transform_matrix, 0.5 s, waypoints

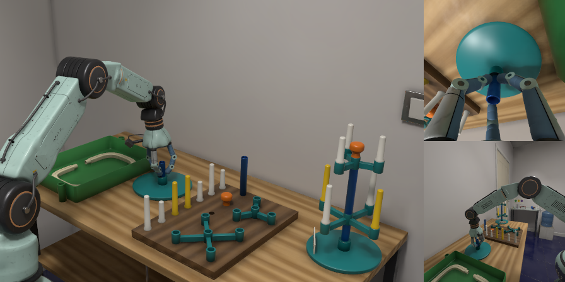R 577 -125 62, -3 -13 -99, 100 8 -4, 16, tips 0 -13 146, 13 6 145, -20 5 147. Base. Camera -902 -734 821, 89 26 -38, 29 -96 2
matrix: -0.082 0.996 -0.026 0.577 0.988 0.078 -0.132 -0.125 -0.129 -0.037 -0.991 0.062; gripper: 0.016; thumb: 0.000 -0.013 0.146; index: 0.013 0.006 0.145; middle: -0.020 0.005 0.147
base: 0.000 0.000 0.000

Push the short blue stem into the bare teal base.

matrix: -0.086 0.996 -0.023 0.577 0.988 0.083 -0.128 -0.128 -0.125 -0.033 -0.992 0.105; gripper: 0.032; thumb: 0.000 -0.024 0.146; index: 0.020 0.012 0.147; middle: -0.022 0.012 0.147
